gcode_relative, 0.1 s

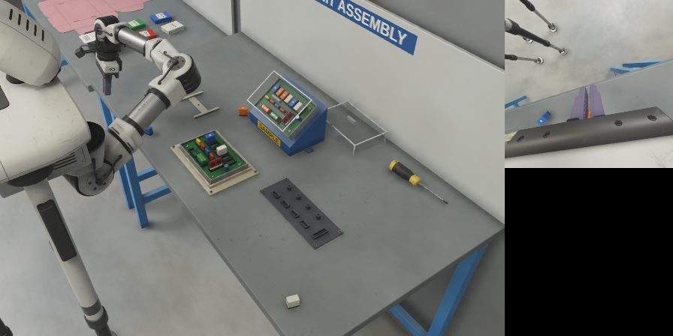R 449 444 101, -22 2 -97, 11 99 -1, 6. Base. Camera 83 -1014 1044, 40 62 -68, 83 -55 -1

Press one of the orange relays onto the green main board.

G91 G1 X22.7 Y-13.2 Z0.1 A-0.4 B-1.5 C-6.8 S41.2
